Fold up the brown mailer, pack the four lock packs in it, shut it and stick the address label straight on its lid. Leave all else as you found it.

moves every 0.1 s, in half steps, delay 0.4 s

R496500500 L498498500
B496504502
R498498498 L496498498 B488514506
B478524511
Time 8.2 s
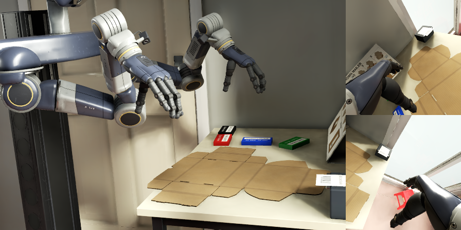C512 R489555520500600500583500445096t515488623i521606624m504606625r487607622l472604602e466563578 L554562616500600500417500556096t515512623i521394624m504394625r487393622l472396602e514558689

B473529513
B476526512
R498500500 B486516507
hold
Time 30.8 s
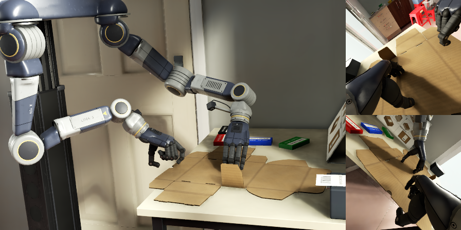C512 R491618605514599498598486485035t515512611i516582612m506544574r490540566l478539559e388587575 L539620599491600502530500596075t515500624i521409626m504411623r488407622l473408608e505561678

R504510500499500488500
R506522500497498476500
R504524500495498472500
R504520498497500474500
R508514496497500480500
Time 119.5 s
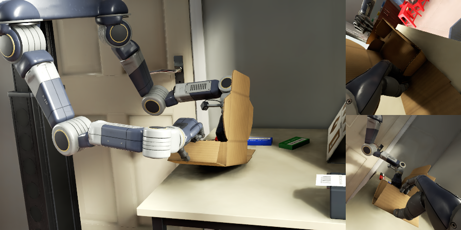C512 R508590559529573562532432566048t516510626i523571625m507574625r490543556l478542551e429575554 L543617620522597488547501588002t516459624i522440628m501444625r490460566l478461560e481578683

R493528488514500491500 L500510492
R493528490513500489500 L499510490
R496528492514498491500t501529496i499486496m499484495l501500500 L500510492m503512494
R496526494512498491500t500528496i499487496m499485495 L500510494
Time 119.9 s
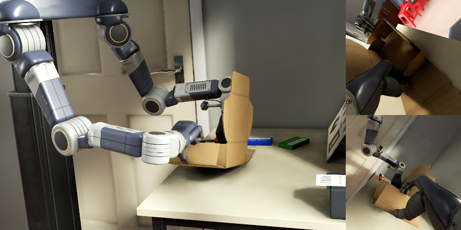C512 R508592558530570565531429563048t516509625i523571625m506573625r489543556l478542550e429575554 L543617620522597488547500588002t516459624i522440628m501445625r490460565l478461560e481578683

R496520496510500493500t500527496 L500512494m503509495
R496516498506500494500t500526497i499488497 L500512496
R498510498504498494500m499486496
R498508500504498496500 L502510500
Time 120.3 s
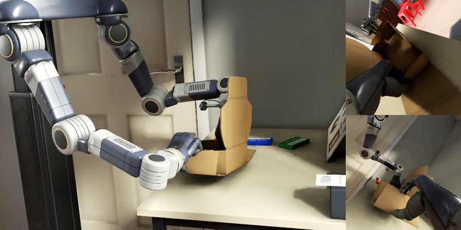C512 R507597556533560573527420554048t517508625i523570625m506573625r489543556l478542551e431573551 L542616618523597489547499588001t517460624i522440628m501448624r490459565l478461560e481578682

hold
hold
Rt500524497i499489497m499487496
hold
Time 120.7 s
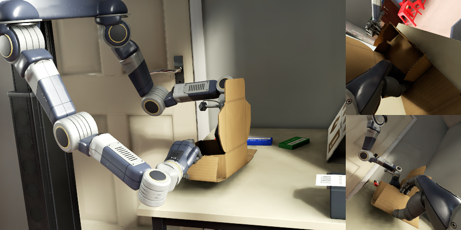C512 R506601555535554577524416548048t517508625i523570625m506573625r489543556l478542551e432571548 L542616616523597489546499589000t517459624i522440628m502448624r490459564l478461560e481579681

Ri499490497m500488496
Rt500519499i500495499m500493498r500499501l500499501
Rt499506500i500508501m500506500r501498503l501499504 L500512502502498502500
R500500506t498496499i500520500m500517500r501496507l500499505 L500512502506498500500
R500498506t498493499i500522500m500519500r500498508l501498507 L498512500508498500500
R500496508t497490499i500520499 L498512500508498500500
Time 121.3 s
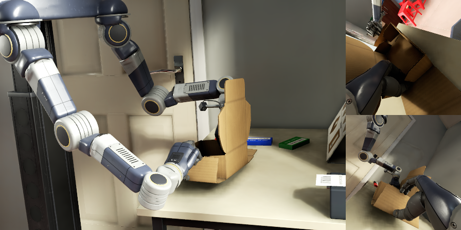C512 R506601555535553577524415547048t516508625i523570625m506572625r489543556l478542551e433570547 L542616616523597489546499589000t518458623i522440628m502448624r490459564l478461560e481578681

R500496506t497491499i500507500m500506500 L498512500508500500500
R500498504t497493499i500501500m500501500r500500502 L498512500510500499500
R500498504i500497500r500500501l500500501 L498512498508498500500
Rt497496499 L498510500506498502500
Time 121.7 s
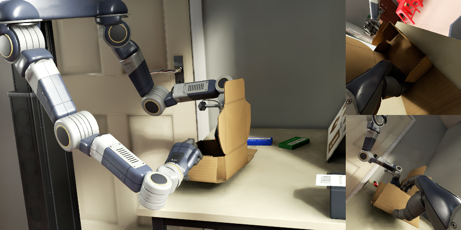C512 R507601555535553577524415547064t517507625i523586626m507586625r490540562l478540556e433570548 L542617615525596493546494589000t518457623i522440628m502448624r490459564l478461559e482578681

Rt496497499
hold
Li500501500
Rt495498500
